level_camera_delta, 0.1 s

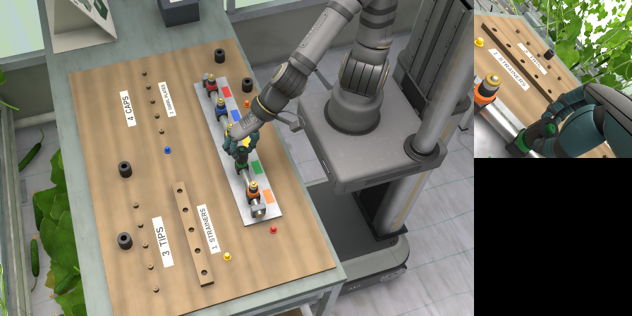R 12 1028 726, -4 100 -4, -93 -5 -36, 22, tips 12 20 105, 21 55 106, 6 56 105. Base. Camera 1135, 0 82 57, 100 0 0

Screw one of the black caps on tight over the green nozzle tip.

R500501501500556500485t503516496i498490497m499493497 B500500500
